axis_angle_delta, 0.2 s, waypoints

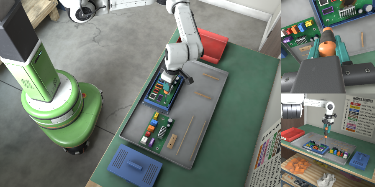R 737 -116 202, -3 1 -100, 35 94 0, 31. Base. Camera 770 -750 1187, -13 49 -86, 97 24 -1

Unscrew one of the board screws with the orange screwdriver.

position: 0.1 0.4 -0.2; rotation: 0.00 0.00 1.00 27.5; gripper: 0.0
base: 0.0 0.0 0.0
